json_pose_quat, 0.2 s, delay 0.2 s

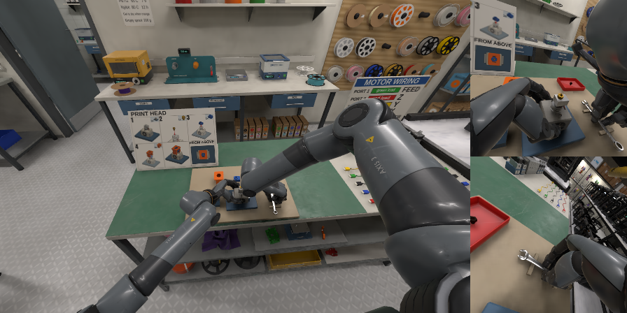R 536 -276 31, 0 0 -100, -24 -97 0, 5, tips 16 36 123, 24 58 125, 6 59 124, -14 43 56. L 573 -130 57, -9 -75 -65, -99 12 -1, 47, tips 17 -16 123, 27 -80 125, 6 -80 124, -13 -42 57. Camera 133 -19 667, 73 -17 -66, -22 -98 0
{"right": {"position": [0.536, -0.276, 0.031], "rotation": [0.002, -0.992, 0.122, -0.002], "gripper": 0.005, "thumb": [0.016, 0.036, 0.123], "index": [0.024, 0.058, 0.125], "middle": [0.006, 0.059, 0.124], "ring": [-0.014, 0.043, 0.056]}, "left": {"position": [0.573, -0.130, 0.057], "rotation": [0.310, 0.600, -0.683, 0.279], "gripper": 0.047, "thumb": [0.017, -0.016, 0.123], "index": [0.027, -0.080, 0.125], "middle": [0.006, -0.080, 0.124], "ring": [-0.013, -0.042, 0.057]}}

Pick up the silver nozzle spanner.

{"right": {"position": [0.536, -0.276, 0.050], "gripper": 0.000, "thumb": [0.019, 0.055, 0.116], "index": [0.023, 0.047, 0.121], "middle": [0.006, 0.050, 0.120], "ring": [-0.013, 0.043, 0.056]}, "left": {"gripper": 0.033, "thumb": [0.021, -0.053, 0.111], "index": [0.025, -0.059, 0.121], "middle": [0.006, -0.059, 0.118], "ring": [-0.013, -0.041, 0.058]}}
